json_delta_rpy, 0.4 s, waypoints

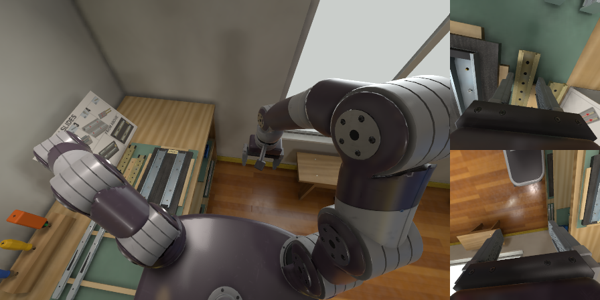R 345 -60 332, 0 0 -100, 0 100 0, 94. L 257 543 48, 0 0 -100, -1 100 0, 47. Base. Camera 12 13 888, 55 8 -83, 15 -99 0

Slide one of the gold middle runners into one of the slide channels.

{"right": {"position": {"x": -0.4, "y": -0.2, "z": 0.1}}, "left": {"position": {"x": -0.2, "y": -1.2, "z": -15.7}, "rotation": {"roll": 0.2, "pitch": 0.1, "yaw": 0.3}}, "base": {"forward": 0.1, "left": 0.2, "turn_left": -0.1}}
